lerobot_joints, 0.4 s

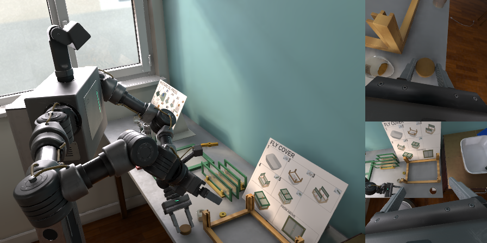R joints 89 80 -76 116 -60 4 -86, 524 -414 383, 55 38 -74, 57 -82 0, 110. L joints 54 6 -107 84 -12 -30 -109, 447 -144 22, 30 -64 -71, -91 -42 0, 49. Torso joints 854. Base. Camera 498 -1289 1002, -2 91 -41, 100 -1 -7
{"right_j1.pos": 88.9, "right_j2.pos": 80.3, "right_j3.pos": -75.8, "right_j4.pos": 116.0, "right_j5.pos": -59.9, "right_j6.pos": 4.0, "right_j7.pos": -85.8, "right_grip.pos": 100, "left_j1.pos": 53.5, "left_j2.pos": 5.6, "left_j3.pos": -106.6, "left_j4.pos": 83.5, "left_j5.pos": -11.6, "left_j6.pos": -30.2, "left_j7.pos": -109.1, "left_grip.pos": 45, "t1.pos": 854.1, "forward.pos": 0.0, "left.pos": 0.0, "turn_left.pos": 0.0}

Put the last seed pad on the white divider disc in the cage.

{"right_j1.pos": 88.9, "right_j2.pos": 80.3, "right_j3.pos": -75.8, "right_j4.pos": 116.1, "right_j5.pos": -59.9, "right_j6.pos": 4.0, "right_j7.pos": -85.8, "right_grip.pos": 100, "left_j1.pos": 53.5, "left_j2.pos": 5.7, "left_j3.pos": -106.6, "left_j4.pos": 83.5, "left_j5.pos": -11.6, "left_j6.pos": -30.1, "left_j7.pos": -109.1, "left_grip.pos": 38, "t1.pos": 854.2, "forward.pos": 0.0, "left.pos": 0.0, "turn_left.pos": 0.0}
